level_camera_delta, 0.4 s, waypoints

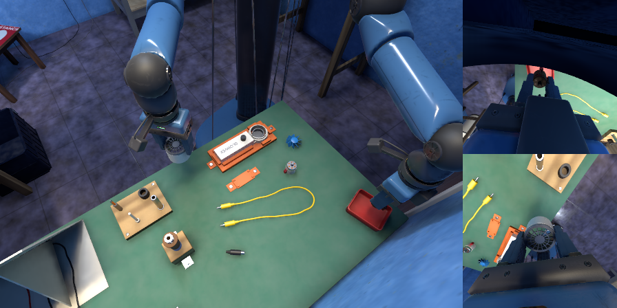R -149 527 339, 0 100 0, -97 0 24, 57. L 336 565 211, 0 100 1, -84 1 -55, 27. Base. Camera 658, -2 86 51, 100 3 0

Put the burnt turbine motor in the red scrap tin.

R500500501500500500490 L499508500499499501473 B500500500
